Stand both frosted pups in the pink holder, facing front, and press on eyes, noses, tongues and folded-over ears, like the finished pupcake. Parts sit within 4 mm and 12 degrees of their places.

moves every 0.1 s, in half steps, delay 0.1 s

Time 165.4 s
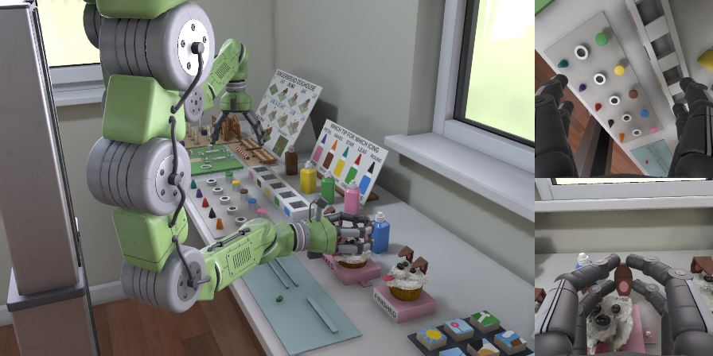C522 R549633501593510534534500406006t519489645i518510644m482517647r482482646e457603415 L474617625500600500599500484126t518574647i518426647m482426647r482574647e443570555

R498510498
hold
Rt500496502i500505503m500498500r500504501
Rm500497500
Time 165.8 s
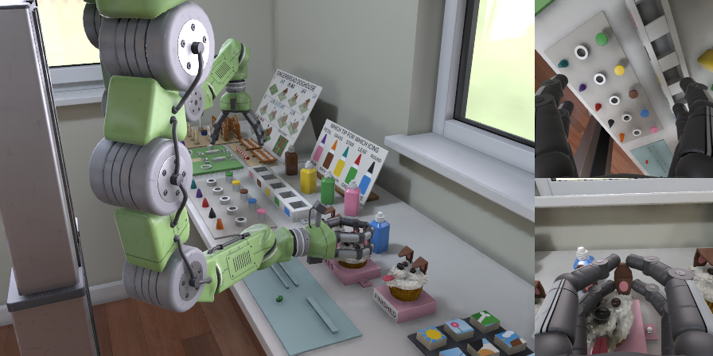C522 R549635501593510534534500406006t519489645i518510644m482517647r482482646e457603415 L474617625500600500599500484126t518574647i518426647m482426647r482574647e443570555

Rt500497501r500506500
Ri500501500
Rm500495498r500506498
Rm500494498r500506498
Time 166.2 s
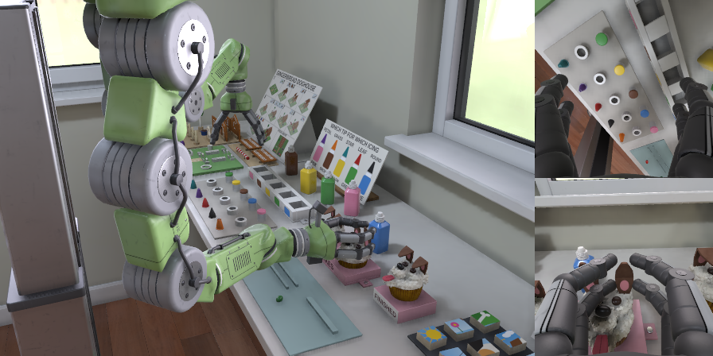C522 R549635501593510534534500406014t519485647i518515647m482518648r482483648e457603415 L474617625500600500599500484126t518574647i518426647m482426647r482574647e444570555

R498498498m500493498r500507498
Rt500499500i500501500r500506498
Rt500494500i500506500m500499498r500500498
R500498498i500506500r500500497
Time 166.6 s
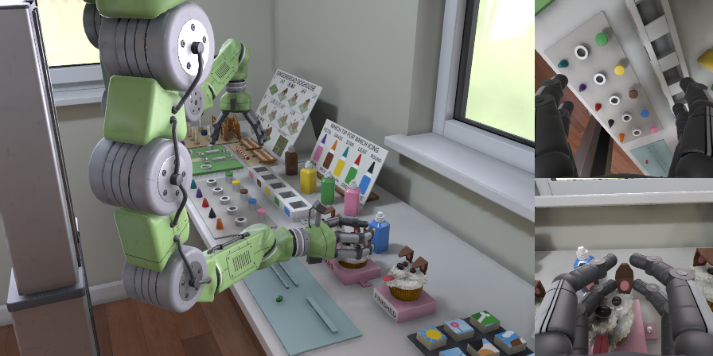C522 R549635501593510534534500406015t519484647i518515646m482518648r482483648e457603415 L474617625500600500599500484126t518574647i518426647m482426647r482574647e444570555

Rm500500497r500500497
Rm500500498r500500498
Rm500501499r500500499
Rr500499500
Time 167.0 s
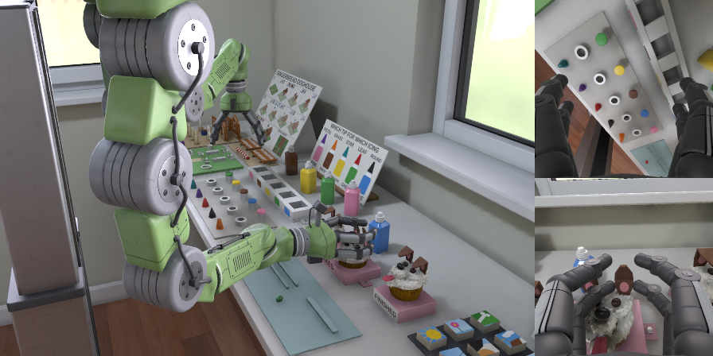C522 R549635501593510534534500406026t519479647i518521646m482519645r482481645e457603415 L474617625500600500599500484126t518574647i518426647m482426647r482574647e443570555

Rm500501501r500499501
Rm500501501r500499501
Rm500501501r500499501
Rm500501501r500499501
hold
R495494495
R487488492
R479480491500500504500
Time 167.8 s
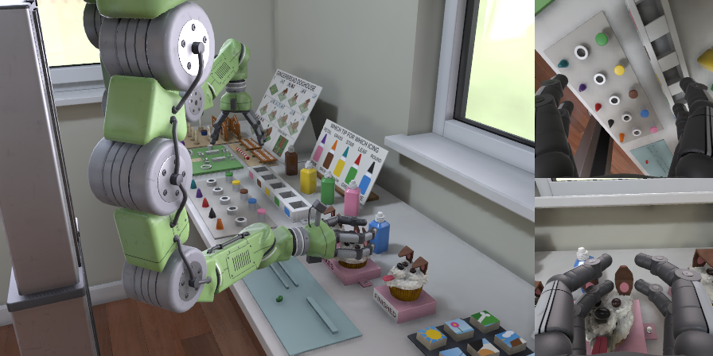C522 R548634501593510534534500406026t519479647i518521646m482521647r482479647e456602414 L474617625500600500599500484126t518574647i518426647m482426647r482574647e443570555

R475474489497500510500t500499500i500501500m500501500r500499500
R479470491494500519500t500498500i500502500m500502500r500498500
R486470496488502531500
R493470507485502540500m500501500
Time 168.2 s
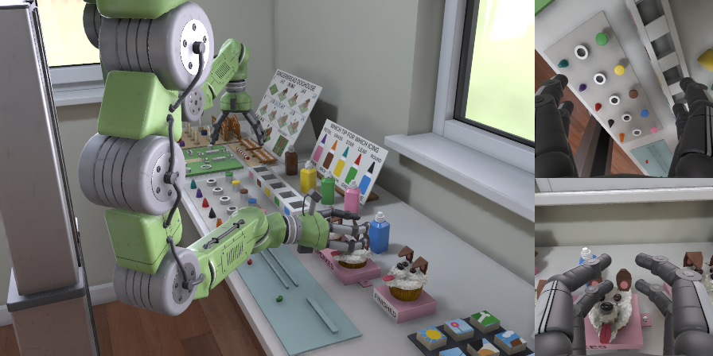C522 R544628500591526533534500406029t519478647i518522647m482523647r482477647e455600410 L474617625500600500599500484126t518574647i518426647m482426647r482574647e444570555

R500472516482500548500
R504472521482500552500
R502474520481500554500
R504480519481498554500
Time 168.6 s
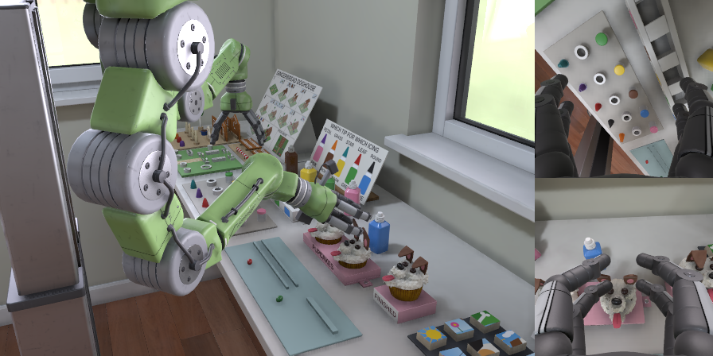C522 R544624504575561526533500406030t519477647i518523647m482523647r482477647e459595420 L474617625500600500599500484126t518574647i518426647m482426647r482574647e444570556

R508486513479498554500
R521492511480500552500
R533498512482500550500
R539502513484500544500
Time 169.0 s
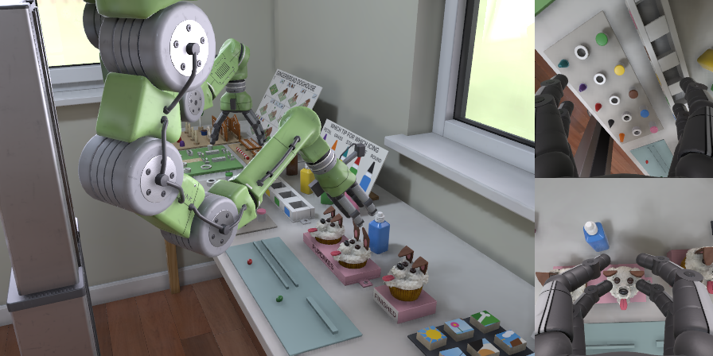C522 R547623507546587516534500406030t519477647i518523647m482523647r482477647e473588438 L474617625500600500599500484126t518574647i518426647m482426647r482574647e443570555

R541500513488500535500
R535502510493500521500
R524508505497500510500
R510518501
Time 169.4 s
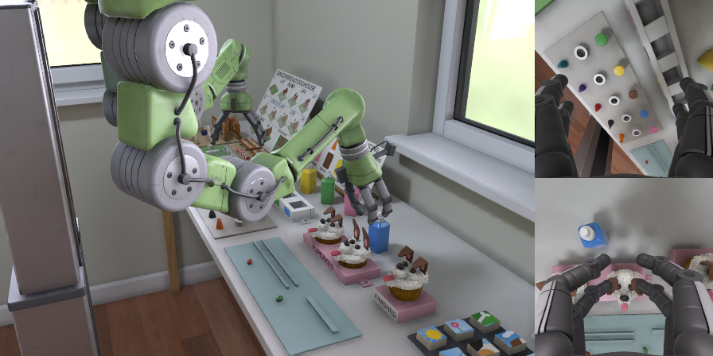C522 R554625510529595511534500406030t519477647i518523647m482523647r482477647e484582448 L474617625500600500599500483126t518574647i518426647m482426647r482574647e443570555

R502526498
R499522496
R498512498
R495504495
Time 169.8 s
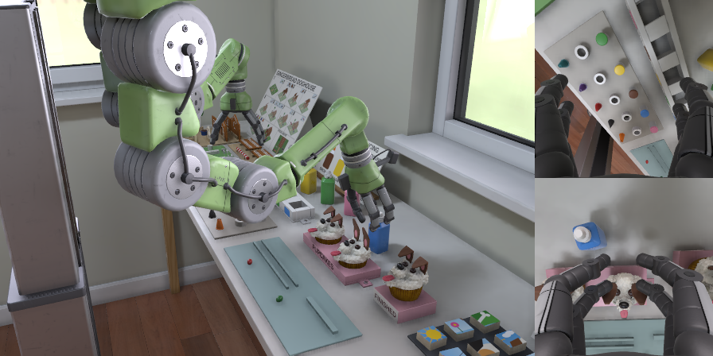C522 R555629510529595510534500406030t519477647i518523647m482523647r482477647e484583448 L474617625500600500599500484126t518574647i518426647m482426647r482574647e443570555

R489498493
R483496492
R479496491
R479500491
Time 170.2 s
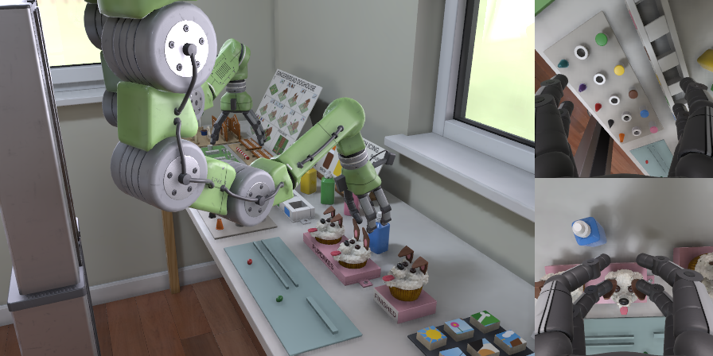C522 R552629509530595511534500406030t519477647i518523647m482523647r482477647e482584446 L474617625500600500599500484126t518574647i518426647m482426647r482574647e443570555

R481504492
R483510492
R485512492
R489514493
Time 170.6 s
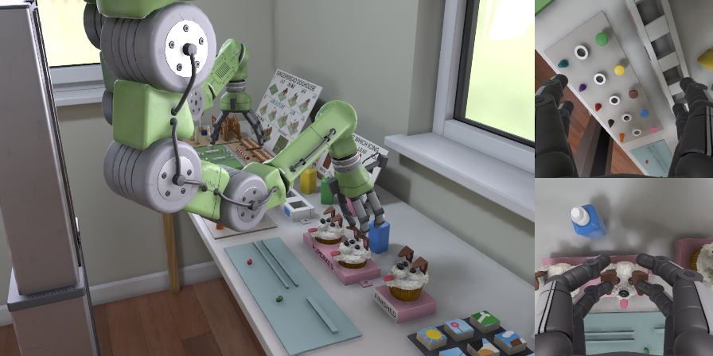C522 R548631507530595511534500406030t519477647i518523647m482523647r482477647e479586444 L474617625500600500599500484126t518574647i518426647m482426647r482574647e443570555

R493512495
R494506497
hold
hold
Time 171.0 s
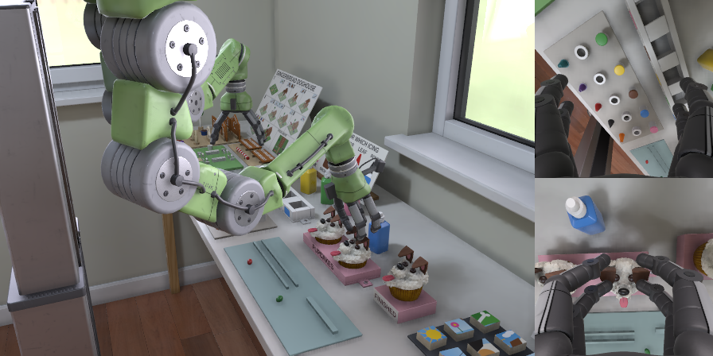C522 R547632507529595510534500406030t519477647i518523647m482523647r482477647e479586443 L474617625500600500599500484126t518574647i518426647m482426647r482574647e443570555

R500492498
R496480498
R486466496502500498500
R470454496503500494500t500497500i500503500m500502500r500498500
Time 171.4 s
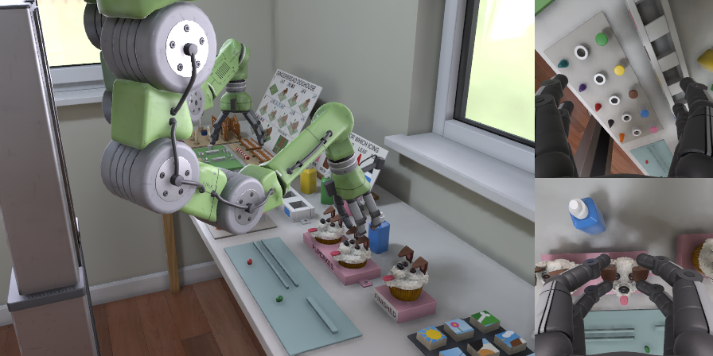C522 R546629507530595511534500406030t519477647i518523647m482523647r482477647e478586443 L474617625500600500599500484126t518574647i518426647m482426647r482574647e443570555

R448450496503500490500t500492500i500508500m500508500r500492500
R430452495504500486500t500488500i500512500m500512500r500488500
R420464494506500483500i500510500
R418476494506500483500
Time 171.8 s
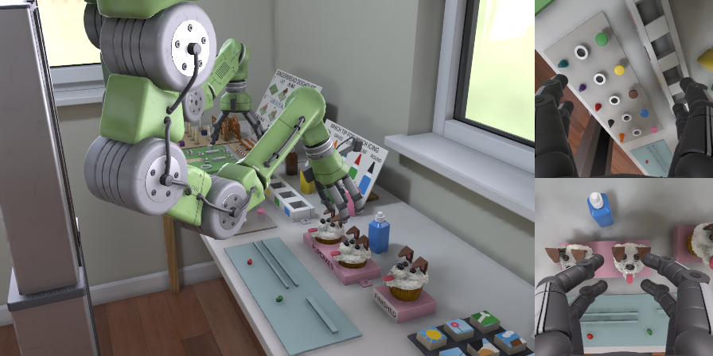C522 R533619507539591514534500406051t519466647i518533647m482533647r482467647e469586435 L474617625500600500599500484126t518574647i518426647m482426647r482574647e443570555

R420490494506498485500
R428498495506498487500
R448502496503500490500
R468500498503500494500
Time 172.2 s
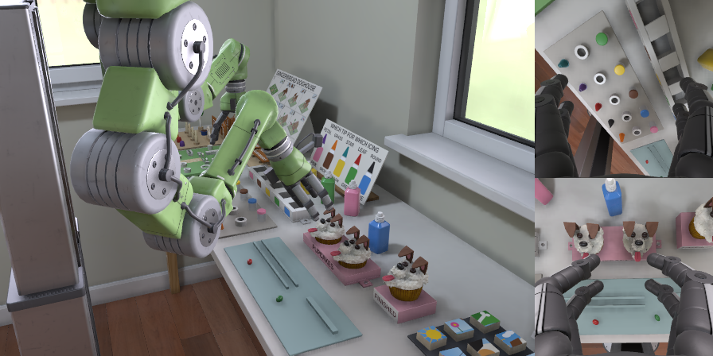C522 R518617506549586518535500406055t519465647i518535647m482535647r482465647e462588426 L474617625500600500599500484126t518574647i518426647m482426647r482574647e444570555

hold
R496500498
R498500498500500500500
hold
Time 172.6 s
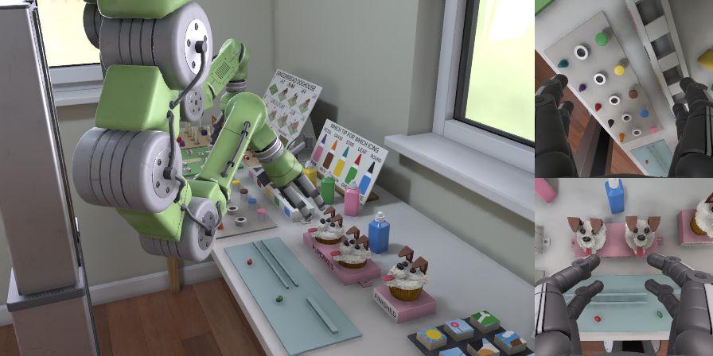C522 R517617506549585519535500406055t519465647i518535647m482535647r482465647e462588425 L474617625500600500599500484126t518574647i518426647m482426647r482574647e444570555

hold
hold
hold
hold
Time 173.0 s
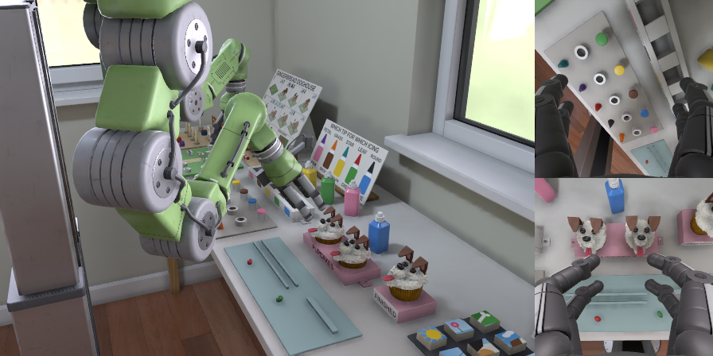C522 R516617506549585519535500406055t519465647i518535647m482535647r482465647e462588425 L474617625500600500599500484126t518574647i518426647m482426647r482574647e444570555

hold
hold
hold
hold
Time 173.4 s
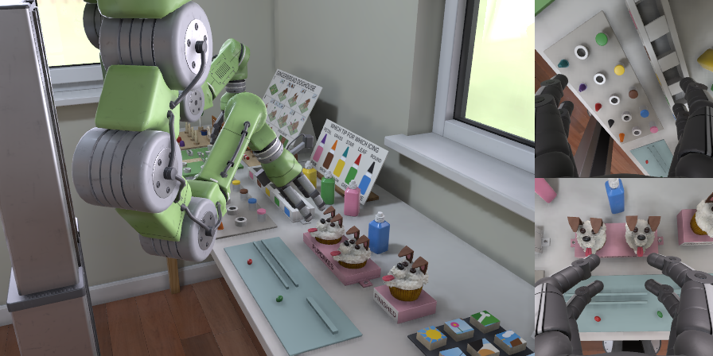C522 R516617506549585519535500406055t519465647i518535647m482535647r482465647e462588425 L474617625500600500599500484126t518574647i518426647m482426647r482574647e444570555

done
